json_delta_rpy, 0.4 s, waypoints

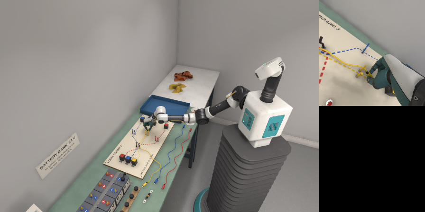R 582 -487 55, 3 4 -100, 80 -60 0, 2, tips 16 35 124, 16 60 124, 7 45 63, -10 43 57, -22 42 51. Base. Camera 775 764 1200, -18 -79 -58, -97 23 -1

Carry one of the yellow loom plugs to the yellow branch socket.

{"arm": {"position": {"x": -20.3, "y": -25.5, "z": -9.3}, "rotation": {"roll": -7.3, "pitch": 4.8, "yaw": 4.8}, "grip": 0.00, "thumb": {"thumb_x": 1.1, "thumb_y": 6.2, "thumb_z": -1.8}, "index": {"index_x": 0.7, "index_y": -5.1, "index_z": -1.5}, "middle": {"middle_x": 0.0, "middle_y": 0.0, "middle_z": 0.2}, "ring": {"ring_x": -0.4, "ring_y": -0.5, "ring_z": -0.6}, "little": {"little_x": -0.1, "little_y": -0.1, "little_z": 0.1}}, "base": {"forward": 0.1, "left": -0.1, "turn_left": 0.0}}
